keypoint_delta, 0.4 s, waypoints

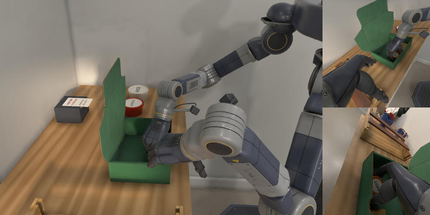R 2 576 681, 0 100 0, -42 0 -91, 46, tips 15 10 124, 24 69 126, 7 71 125, -10 43 56, -22 42 51. L 53 417 476, 18 94 29, 84 0 -54, 96, tips 15 12 123, 21 -106 124, 4 -106 125, -13 -107 122, -28 -104 102. Base. Camera 608, 1 48 88, 100 -2 0

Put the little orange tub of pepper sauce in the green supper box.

R500501500510499522490499478t500488500i500520500m500517500r500498504l500499504 L500500500 B500500500
